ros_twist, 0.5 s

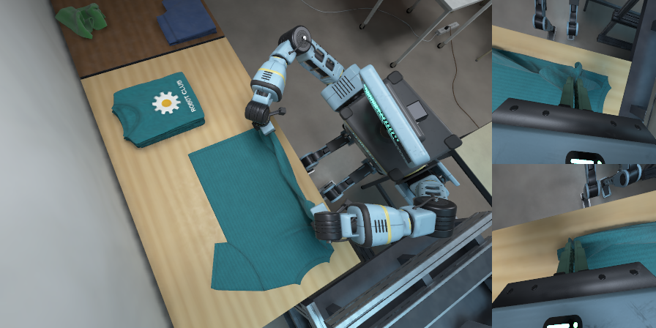R 466 -298 90, -44 3 -90, 8 100 0, 5. L 535 135 184, -43 4 -90, 8 100 1, 5. Base. Camera 907 8 1005, -27 -22 -94, -84 53 12

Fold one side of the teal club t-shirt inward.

right_twist: {linear: {x: -0.054, y: 0.036, z: 0.001}, angular: {x: 0.01, y: 0.00, z: 0.04}}
right_gripper: {position: 0.007}
left_twist: {linear: {x: -0.069, y: 0.037, z: -0.001}, angular: {x: 0.00, y: 0.01, z: 0.04}}
left_gripper: {position: 0.006}
cmd_vel: {linear: {x: 0.065, y: -0.020}, angular: {z: -0.037}}
